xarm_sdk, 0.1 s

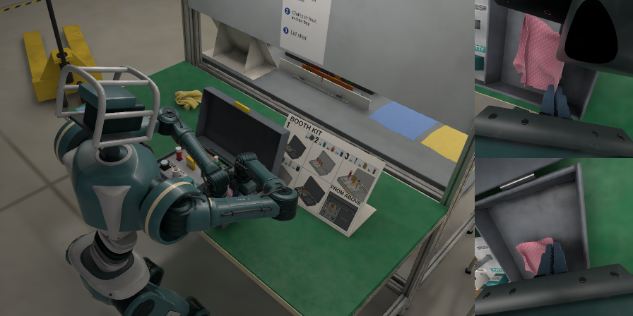R 448 -84 844, -1 22 -98, -6 -97 -22, 3. L 351 -77 842, 16 21 -96, -4 -97 -22, 3. Base. Camera -468 -916 2094, 56 51 -65, 68 -74 1
right.set_servo_cartesian([448.4, -83.7, 843.7, -167.2, 1.1, -3.1])
right.set_gripper_position(24)
left.set_servo_cartesian([351.2, -77.5, 842.0, -167.2, -8.7, -4.4])
left.set_gripper_position(24)
base.move(0.0, 0.0, 0.0)

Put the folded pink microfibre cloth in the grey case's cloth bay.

right.set_servo_cartesian([447.9, -93.9, 835.6, -165.8, 1.1, -3.1])
right.set_gripper_position(27)
left.set_servo_cartesian([350.0, -88.3, 833.9, -166.1, -9.0, -4.5])
left.set_gripper_position(27)
base.move(0.0, -0.2, 0.0)
